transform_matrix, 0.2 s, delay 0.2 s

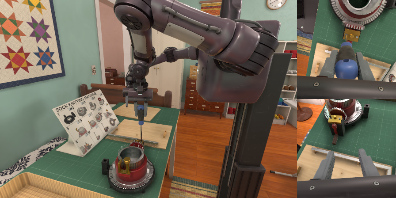R 492 -218 223, -13 75 -64, 99 17 0, 44. L 394 -6 262, 0 -2 -100, 100 6 0, 33. Base. Camera 284 657 560, 11 -94 -32, -99 -11 0
right matrix: -0.111 0.985 -0.128 0.492 0.633 0.170 0.755 -0.218 0.766 0.003 -0.643 0.223; gripper: 0.044
left matrix: -0.058 0.998 0.003 0.394 0.998 0.058 -0.016 -0.006 -0.016 0.002 -1.000 0.262; gripper: 0.033
base: 0.000 0.000 0.000

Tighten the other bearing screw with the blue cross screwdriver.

right matrix: -0.111 0.985 -0.129 0.492 0.633 0.170 0.755 -0.218 0.766 0.002 -0.643 0.223
left matrix: 0.436 0.900 -0.001 0.395 0.900 -0.436 -0.012 -0.005 -0.011 0.004 -1.000 0.258; gripper: 0.000
